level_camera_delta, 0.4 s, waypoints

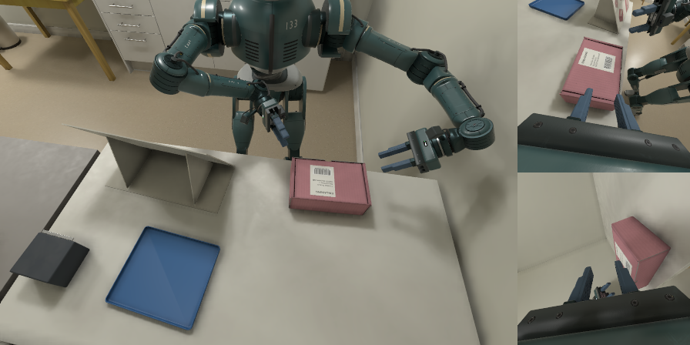R 74 588 514, 42 18 -89, 3 98 20, 40. L 359 580 417, -77 64 8, 11 1 99, 40. Base. Camera 738, -1 83 55, 100 1 0

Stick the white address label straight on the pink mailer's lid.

done
